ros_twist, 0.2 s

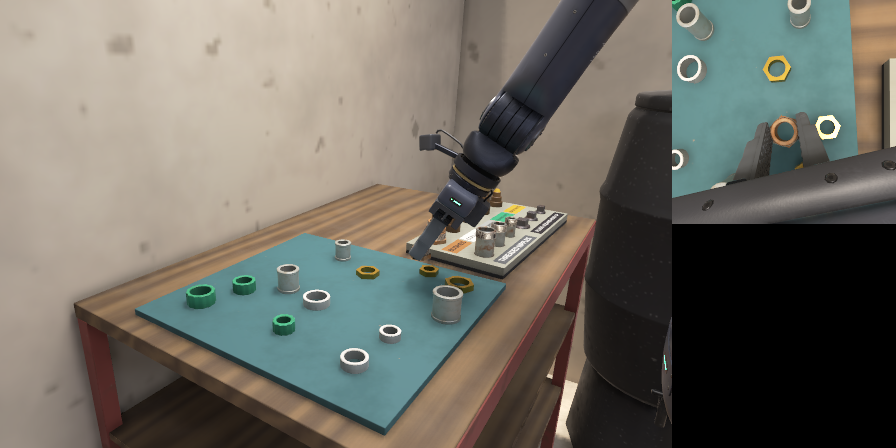R 503 -12 894, 48 13 -87, 26 -97 -1, 28. Base. Camera 204 628 1168, 55 -77 -32, -81 -59 0

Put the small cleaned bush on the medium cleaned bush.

twist: {linear: {x: 0.057, y: -0.202, z: 0.085}, angular: {x: 0.01, y: 0.00, z: -0.37}}
gripper: {position: 0.000}
cmd_vel: {linear: {x: 0.000, y: 0.000}, angular: {z: 0.00}}
